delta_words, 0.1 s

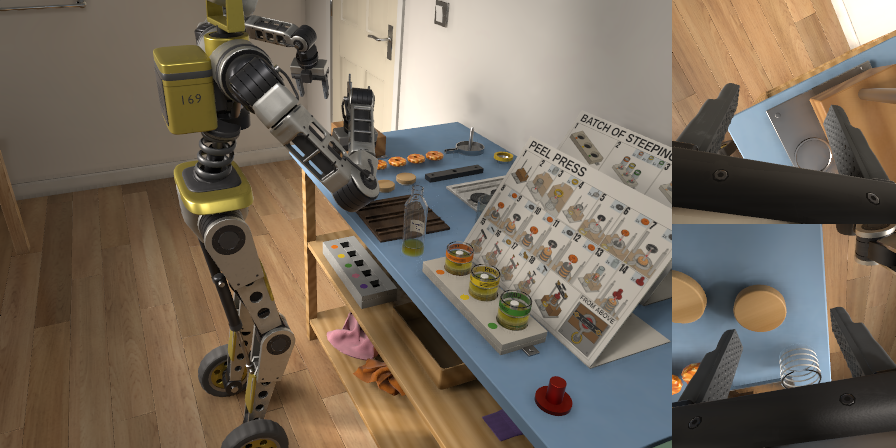R 38 635 1438, -12 96 24, -93 -2 -38, 75. L -70 547 1829, 12 91 39, 96 0 -28, 72. Base. Camera 716, 0 49 87, 100 0 0

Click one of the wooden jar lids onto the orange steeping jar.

R right 12 away 21 tipnear 10 ccw 1 tipright 5 L right 0 tipaway 0 B500500500
